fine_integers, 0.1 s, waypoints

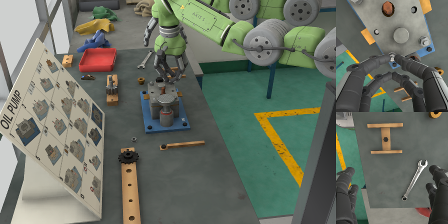R 444 -433 111, 0 0 -100, 100 1 0, 126, tips 18 -74 147, 18 74 146, -18 74 147, -18 -75 147. L 453 -178 87, -5 -9 -100, 87 -49 0, 5, tips 18 11 146, 18 -10 145, -18 -5 146, -18 6 146. Base. Camera 584 834 606, -10 -84 -54, -99 12 -2
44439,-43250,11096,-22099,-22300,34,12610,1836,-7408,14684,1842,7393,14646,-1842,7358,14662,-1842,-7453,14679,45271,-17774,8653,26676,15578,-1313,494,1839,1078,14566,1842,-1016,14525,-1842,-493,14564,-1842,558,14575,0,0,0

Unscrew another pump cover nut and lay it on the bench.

44433,-43286,11094,-22098,-22300,32,12610,1836,-7428,14598,1842,7353,14667,-1842,7449,14685,-1842,-7444,14686,45259,-17726,8606,26644,15597,-1335,0,1839,-1375,13115,1842,2628,12148,-1842,3054,11910,-1842,-2910,12003,9,8,0
